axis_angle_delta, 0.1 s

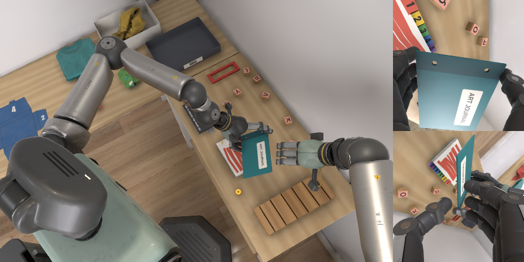R 530 -167 1051, -13 62 -78, -61 57 55, 16, tips 0 -18 145, 23 16 146, 0 16 146, -23 16 147. L 549 -29 962, 40 -43 -81, 61 -54 59, 105, tips 0 64 145, 23 -56 147, 0 -59 147, -23 -61 147. Base. Camera 191 -289 1892, 24 41 -88, 68 -72 -15

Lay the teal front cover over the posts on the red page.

right position: 0.3 -0.5 -0.6; rotation: -0.14 -0.99 0.06 8.7; thumb: 0.0 0.0 0.0; index: 0.0 -0.1 0.0; middle: 0.0 0.0 0.0; ring: 0.0 0.0 0.0
left position: -0.5 1.7 -2.1; rotation: 0.46 0.68 0.57 9.7; gripper: 9.0; thumb: 0.0 -1.5 0.2; index: 0.0 0.9 0.1; middle: 0.0 0.8 0.1; ring: 0.0 0.7 0.2
base: 0.0 0.0 0.0
